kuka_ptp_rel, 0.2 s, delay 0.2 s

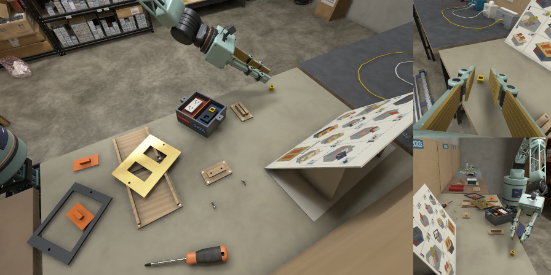R joints 10 61 80 -131 29 -33, 1179 -327 77, 72 -50 -49, -57 -82 0, 34. Torso joints 140. Base. Camera 689 -809 570, 25 52 -82, 89 -45 -1

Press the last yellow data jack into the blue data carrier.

PTP_REL {A1 0.33, A2 2.20, A3 -3.70, A4 2.05, A5 -0.69, A6 -1.99}
